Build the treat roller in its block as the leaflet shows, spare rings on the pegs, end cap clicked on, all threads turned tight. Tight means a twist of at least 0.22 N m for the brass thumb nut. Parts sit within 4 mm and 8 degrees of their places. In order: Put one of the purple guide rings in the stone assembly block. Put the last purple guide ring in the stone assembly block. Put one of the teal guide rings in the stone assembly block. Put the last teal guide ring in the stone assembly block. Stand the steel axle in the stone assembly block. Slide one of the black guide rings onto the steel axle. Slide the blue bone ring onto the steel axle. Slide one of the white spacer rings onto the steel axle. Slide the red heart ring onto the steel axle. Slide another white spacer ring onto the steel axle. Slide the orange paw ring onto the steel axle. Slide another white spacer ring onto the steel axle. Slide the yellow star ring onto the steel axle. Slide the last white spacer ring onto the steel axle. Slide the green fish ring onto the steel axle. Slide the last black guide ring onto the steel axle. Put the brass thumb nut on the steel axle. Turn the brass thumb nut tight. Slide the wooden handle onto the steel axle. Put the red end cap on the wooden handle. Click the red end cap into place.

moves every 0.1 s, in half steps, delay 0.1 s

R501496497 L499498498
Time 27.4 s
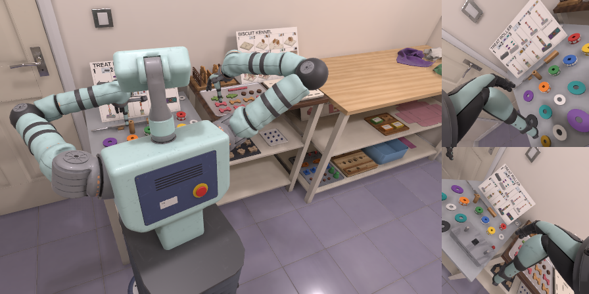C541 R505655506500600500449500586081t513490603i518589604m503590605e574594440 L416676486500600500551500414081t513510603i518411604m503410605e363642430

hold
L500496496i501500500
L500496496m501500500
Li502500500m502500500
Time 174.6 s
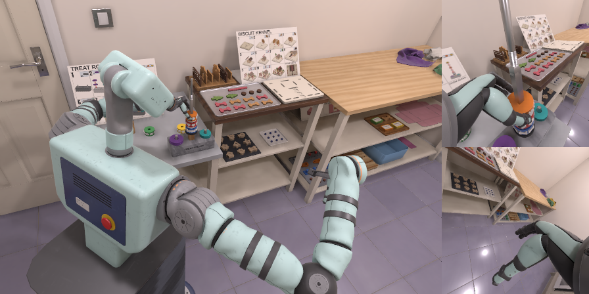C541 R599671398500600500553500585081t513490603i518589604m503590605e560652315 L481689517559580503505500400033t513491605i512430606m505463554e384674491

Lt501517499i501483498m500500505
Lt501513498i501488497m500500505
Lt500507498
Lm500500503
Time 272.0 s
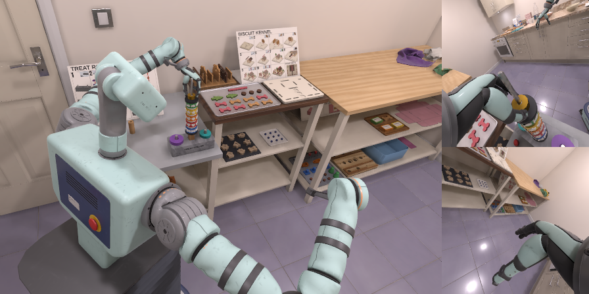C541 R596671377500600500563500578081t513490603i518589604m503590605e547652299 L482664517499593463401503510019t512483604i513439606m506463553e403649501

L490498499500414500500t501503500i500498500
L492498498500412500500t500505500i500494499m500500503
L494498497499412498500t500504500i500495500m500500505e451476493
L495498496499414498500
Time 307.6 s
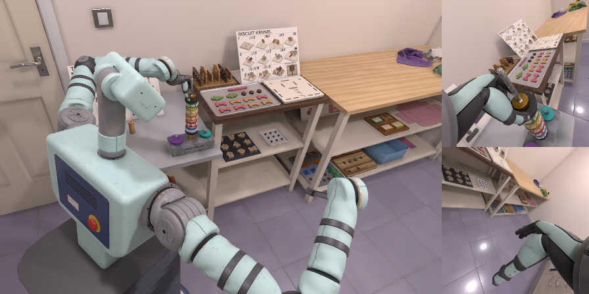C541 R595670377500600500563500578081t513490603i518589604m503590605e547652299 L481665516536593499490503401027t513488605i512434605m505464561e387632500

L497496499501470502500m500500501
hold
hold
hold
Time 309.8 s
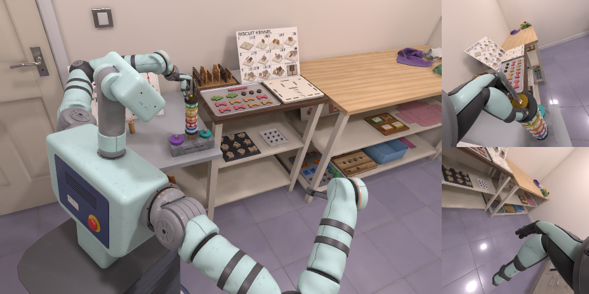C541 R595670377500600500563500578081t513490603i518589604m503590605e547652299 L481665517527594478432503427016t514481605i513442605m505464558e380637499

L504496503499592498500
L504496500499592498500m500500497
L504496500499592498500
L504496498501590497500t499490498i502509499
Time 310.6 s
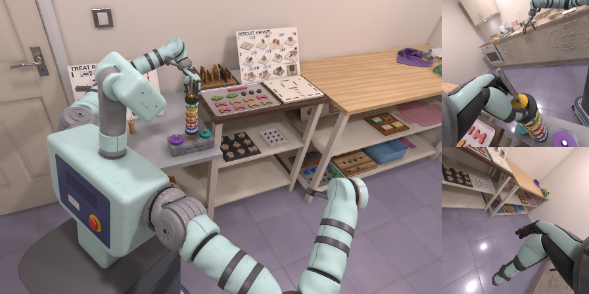C541 R596671378500600500563500578081t513490603i518589604m503590605e547652299 L482665517491593464406504535016t513481604i513441606m505463553e408645501

Lt499497499i500504499m500500502
L497496499t500495499i501505499m500500503
Lt500493499i501507499
Lm501500500
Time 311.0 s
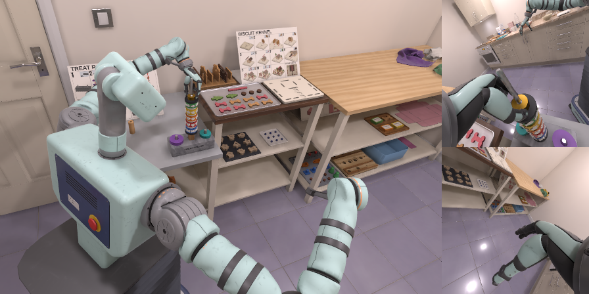C541 R595671377500600500563500578081t513490603i518589604m503590605e547652299 L482665517489593465407503537017t512481604i513441605m505463555e410644501

L496496497500490500500t500496499i500504499m500500499
L495496498500470500500t500501500i499500500
L493496499500448500500i500499500
L491498500500426500500t501502500i500498500
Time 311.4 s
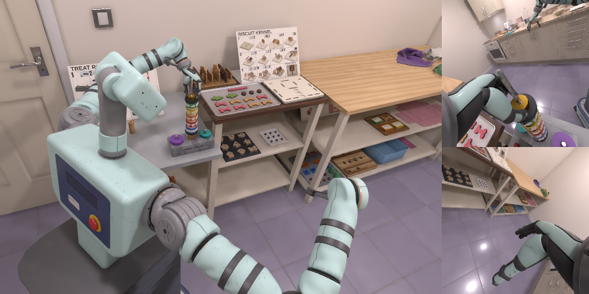C541 R596671377500600500563500578081t513490603i518589604m503590605e547652299 L482665517495593464402503522018t512482604i512440606m505463555e406645501

L490498499499414498500t501502500i500498500
L490498499501410497500t501503500i500497500
L492498498502408499500t500505500i500494500m500501503
L494498494500410500500t500504500i500495499m500500505
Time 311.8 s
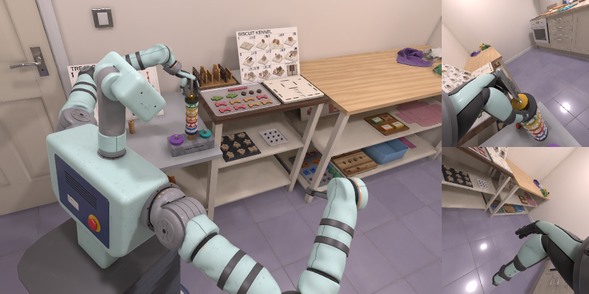C541 R595670377500600500563500578081t513490603i518589604m503590605e547652299 L481665517517593468409503458022t512485604i513437606m505463554e386643500

L496496493500410500500m500501506
L497498495500410500500i500499500m500500505
L497498495499408498500
L497496495499408498500i500501500
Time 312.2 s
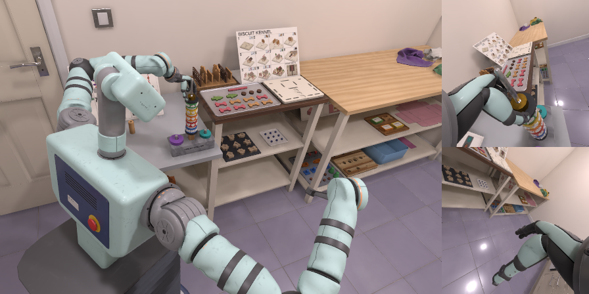C541 R595670377500600500563500578081t513490603i518589604m503590605e547652299 L481665516533593486456502410027t512488604i512433605m505464561e381635499

L498494496502418499500i500501500m500500501
L499494498503436501500
L499496498501460502500
L497496499500482500500
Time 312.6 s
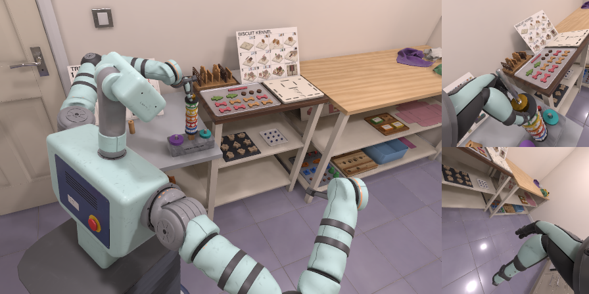C541 R596671377500600500563500578081t513490603i518589604m503590605e547652299 L481665516537593506508503400027t512488604i513434605m505464562e392630500

hold
hold
hold
Lt500495500i500505500
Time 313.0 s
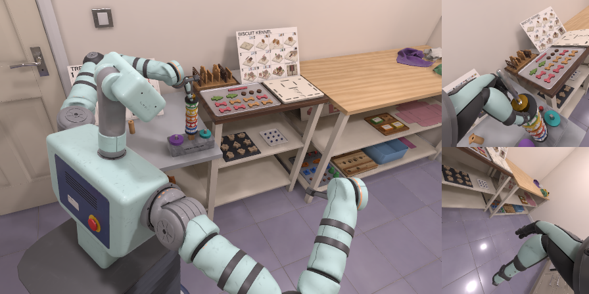C541 R595670377500600500563500578081t513490603i518589604m503590605e547652299 L481665517536593508513503401027t512488604i513434605m505464562e394629500

hold
L497498499498502501500i500505500
L497498499498506501500t500496500i500505500
L497498499500520500500t500499500i500502500
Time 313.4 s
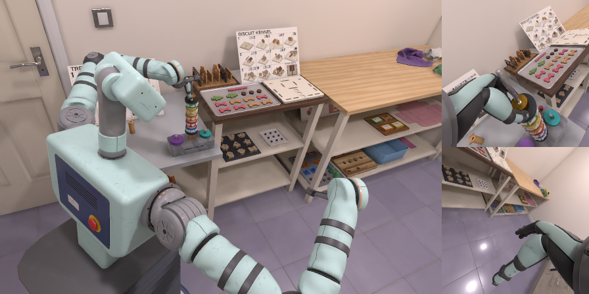C541 R595671377500600500563500578081t513490603i518589604m503590605e547652299 L481665516536593507512503401020t512484604i513438605m505464562e394629500

L496498502500538500500t501497499i501504499
L496498502500562500500t501493499i501508498m500500498
L496498502499580498500t501490498i501511497m500500497
L497498504499588498500i501509498
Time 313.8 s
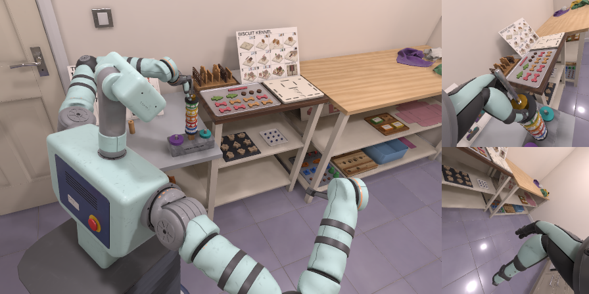C541 R595671377500600500563500578081t513490603i518589604m503590605e547652299 L481665516535593494476502403017t513481604i513440605m505464561e387632500

L498496505499592498500t500491498i501510498m500500497
L500496504499592498500t499491498m500500497
L502496504501592497500
L504496503501590497500m500500497
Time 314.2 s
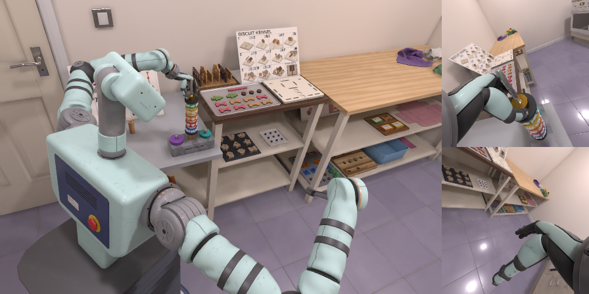C541 R595670377500600500563500578081t513490603i518589604m503590605e547652299 L481665517523593472420502440016t514480604i513441605m505464557e381638499

L503496501499592498500
L502496499499592498500
L503496496500588500500m500500498
L503496496502572499500
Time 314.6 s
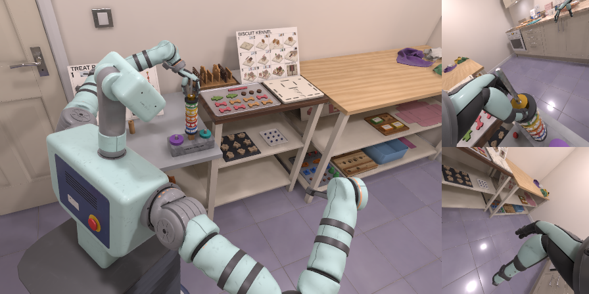C541 R595670378500600500563500578081t513490603i518589604m503590605e547652299 L481665517501593463400503505016t513480604i512441605m505464555e394645501

L502496495502552499500
L498496496500528500500m500499499
L496496497501510502500
hold
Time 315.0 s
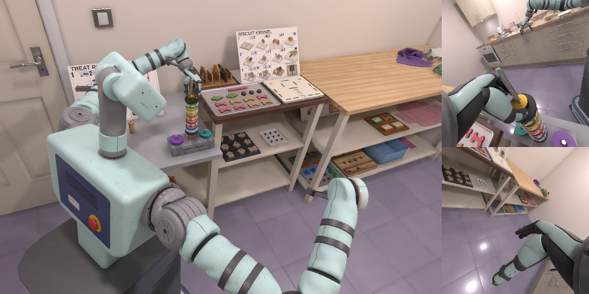C541 R595671377500600500563500578081t513490603i518589604m503590605e547652299 L482665517490593464407504537016t513481604i512441605m505463553e409644501

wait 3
L496494497
hold
hold
L495494498500482500500t499493499i501507499
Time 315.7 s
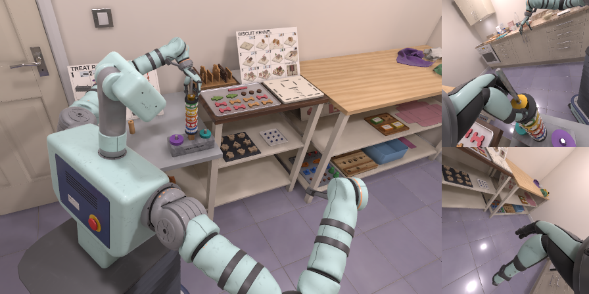C541 R595671378500600500563500578081t513490603i518589604m503590605e547652299 L482665517489593465407503537016t513481604i512441605m505463553e409644501

L495494498500460500500t500498500i501502500
L493494499502436499500t501501500i500499500
L491496500501420497500t502501500
L490496499501414497500t502502500i500498500e413496495
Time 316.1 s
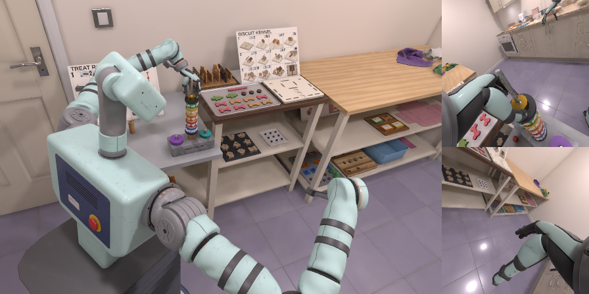C541 R595671377500600500563500578081t513490603i518589604m503590605e547652299 L482665517502593464400502501019t512482604i513439605m505463553e398645502

L492496498499412498500t501502500i500498500
L495498498500410500500t500504500i499496500
L494498497500412500500
L494496494500412500500t500503500i500498500m500500501
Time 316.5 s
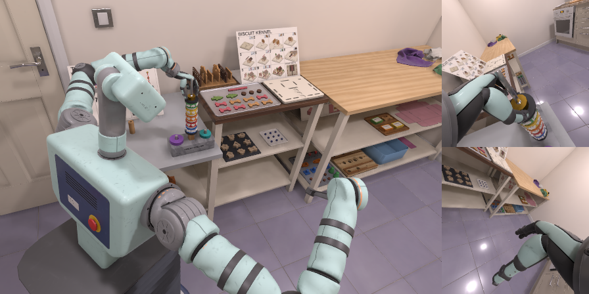C541 R595670377500600500563500578081t513490603i518589604m503590605e547652299 L481665517524593473421502438023t513485604i512436605m505463553e382640500

L495496496500412500500t500502500m500501505
L496496497502410499500i501499500m500500505
L498496496502412499500m500500505
L498496496502428499500t500501500m500500504
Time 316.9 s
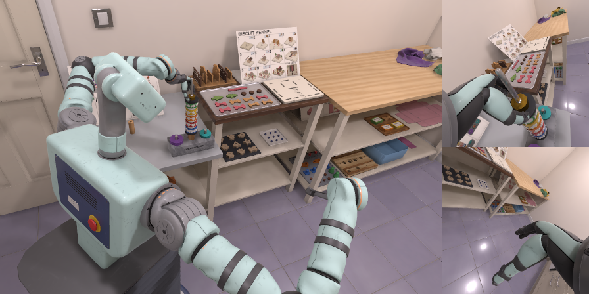C541 R595670377500600500563500578081t513490603i518589604m503590605e547652299 L481665516536593494476503403026t513487604i513434605m505463557e383633499

L499496498502450499500m500500504
L497496499500472500500
Lm500500502
hold
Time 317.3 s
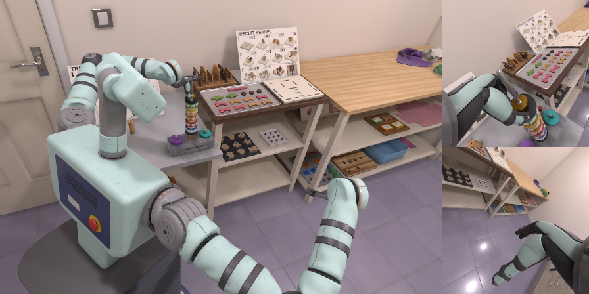C541 R596671377500600500563500578081t513490603i518589604m503590605e547652299 L481664516536593506508503400026t513487604i513434605m505463562e392629500

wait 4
L497498499
hold
hold
Lt500497500i500503500
Lt500495500i500505500
L497498499500502500500
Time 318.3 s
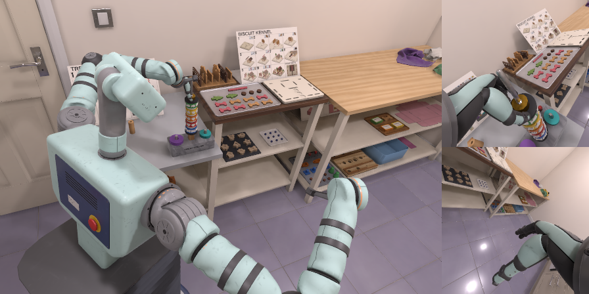C541 R595671377500600500563500578081t513490603i518589604m503590605e547652299 L481665516536593506508503400026t513487604i513434605m505463562e393629500

L498498501500506500500t500496500i500505500
L496498502500518500500t500496500i500504500
L496498502500536500500t500498500
L496498502500560500500t501494499i501506499m500500498
